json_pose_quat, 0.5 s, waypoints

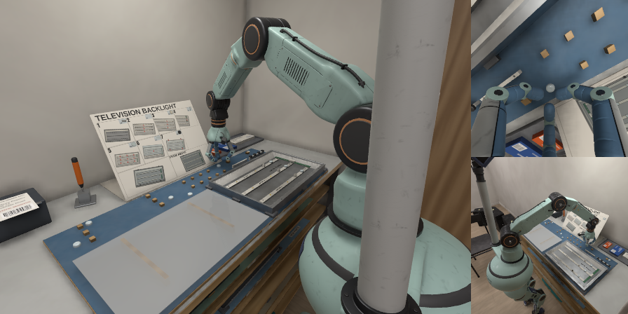R 564 -210 39, 0 -1 -100, 91 42 0, 21, tips 0 -19 132, 16 9 132, -16 9 132. Base. Camera -83 498 440, 58 -73 -37, -78 -62 1
{"arm": {"position": [0.564, -0.210, 0.039], "rotation": [0.002, 0.537, 0.844, -0.003], "gripper": 0.021, "thumb": [0.000, -0.019, 0.132], "index": [0.016, 0.009, 0.132], "middle": [-0.016, 0.009, 0.132]}, "base": [0.000, 0.000, 0.000]}

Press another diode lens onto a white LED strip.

{"arm": {"position": [0.566, -0.208, 0.030], "rotation": [0.000, 0.540, 0.841, 0.001]}}
